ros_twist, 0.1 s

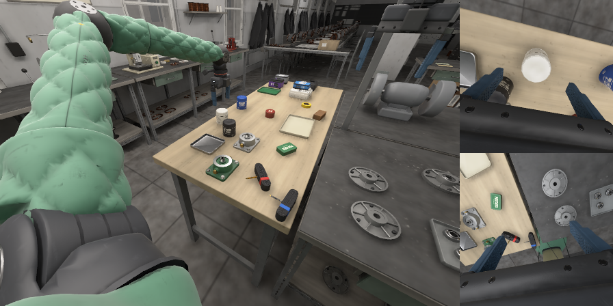R 742 39 382, 0 0 -100, 0 -100 0, 110. L 814 656 135, 0 0 -100, 100 8 0, 110. Base. Camera 131 59 483, 62 49 -62, 62 -79 0

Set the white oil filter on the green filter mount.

right_twist: {linear: {x: 0.000, y: 0.000, z: 0.000}, angular: {x: 0.00, y: 0.00, z: 0.00}}
right_gripper: {position: 0.110}
left_twist: {linear: {x: 0.003, y: 0.000, z: -0.003}, angular: {x: 0.00, y: 0.00, z: 0.00}}
left_gripper: {position: 0.110}
cmd_vel: {linear: {x: 0.000, y: 0.000}, angular: {z: 0.00}}
